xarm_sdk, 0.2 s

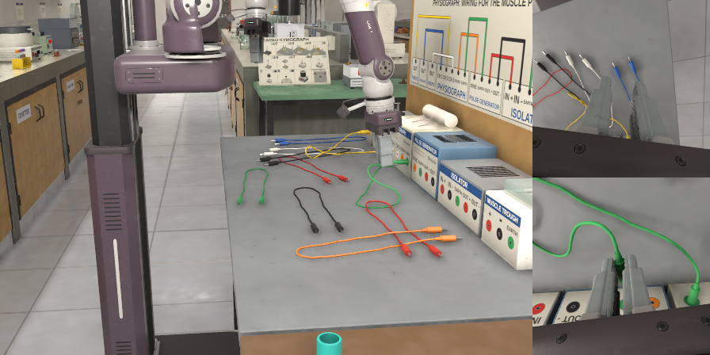R 503 -114 852, 13 -2 -99, -9 100 -4, 11. L 241 469 1048, -1 -19 -98, 42 89 -17, 24. Base. Camera 93 -1497 1217, 9 96 -28, 100 -9 -1
right.set_servo_cartesian([502.8, -114.4, 852.2, -177.9, 7.2, -174.5])
right.set_gripper_position(99)
left.set_servo_cartesian([240.8, 469.4, 1047.9, -169.9, 3.8, 155.3])
left.set_gripper_position(216)
base.move(0.0, 0.0, 0.0)

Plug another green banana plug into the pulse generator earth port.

right.set_servo_cartesian([531.3, -116.7, 839.1, -179.2, 10.2, -179.7])
right.set_gripper_position(0)
left.set_servo_cartesian([241.1, 470.1, 1047.4, -169.9, 3.8, 155.3])
